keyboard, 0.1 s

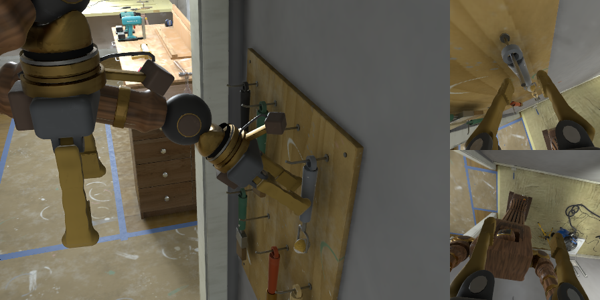R -139 265 373, 0 100 0, 17 0 -99, 100. L 108 406 585, 78 63 5, 6 0 -100, 44. Camera 1846, 0 49 87, 100 0 0

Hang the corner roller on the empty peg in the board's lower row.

L> d2 w1
